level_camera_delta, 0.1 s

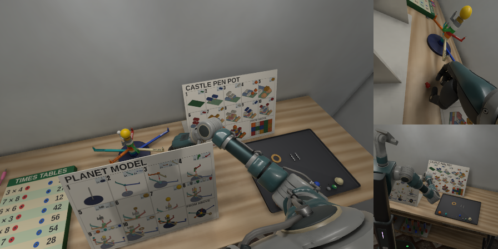R -25 689 397, -1 100 -6, -97 1 26, 9, tips 17 30 106, 18 64 108, 6 43 74, -10 40 66, -22 39 60. Base. Head -24 50. Camera 706, 0 77 64, 100 0 0

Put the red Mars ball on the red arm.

R501502495500500500501t500500500i500499500m500500500r500500500l500500500 B500500500
